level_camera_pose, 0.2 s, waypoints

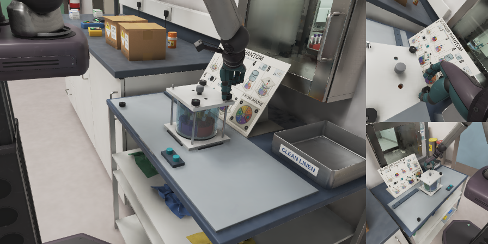R 163 355 957, 0 100 5, 24 -5 97, 43, tips 14 15 125, 24 73 126, 6 73 125, -10 41 66, -21 39 59. Base. Camera 1317, 3 44 90, 100 -6 0
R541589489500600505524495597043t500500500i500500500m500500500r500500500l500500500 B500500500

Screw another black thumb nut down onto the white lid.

R542589493500600505521495598034t502510499i500501500r500499501l500500499
